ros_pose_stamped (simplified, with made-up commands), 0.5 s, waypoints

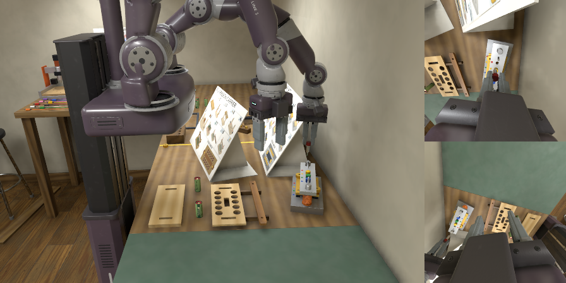R 348 -200 1160, 1 0 -100, -89 -46 0, 55. L 525 62 1050, -2 1 -100, 97 -26 -2, 15. Base. Camera 210 -966 1488, -1 92 -39, 100 -1 -3
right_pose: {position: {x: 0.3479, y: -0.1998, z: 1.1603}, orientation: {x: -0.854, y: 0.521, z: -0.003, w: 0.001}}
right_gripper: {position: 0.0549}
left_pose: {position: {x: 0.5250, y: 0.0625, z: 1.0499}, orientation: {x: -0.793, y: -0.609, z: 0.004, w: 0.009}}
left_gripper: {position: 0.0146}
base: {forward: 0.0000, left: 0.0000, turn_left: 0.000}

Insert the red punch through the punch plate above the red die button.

right_pose: {position: {x: 0.3477, y: -0.1990, z: 1.1604}, orientation: {x: -0.854, y: 0.521, z: -0.003, w: 0.001}}
left_pose: {position: {x: 0.5318, y: 0.0548, z: 0.9999}, orientation: {x: -0.792, y: -0.611, z: -0.001, w: -0.004}}
left_gripper: {position: 0.0074}
base: {forward: 0.0001, left: -0.0005, turn_left: 0.000}
